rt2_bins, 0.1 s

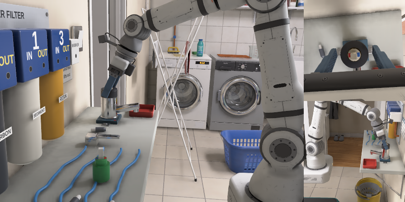R 567 -180 101, 41 -2 -91, -7 -100 -1, 75. Camera 424 739 311, 0 -97 -25, -100 -1 3

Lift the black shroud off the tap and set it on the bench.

0 128 128 128 128 128 128 175
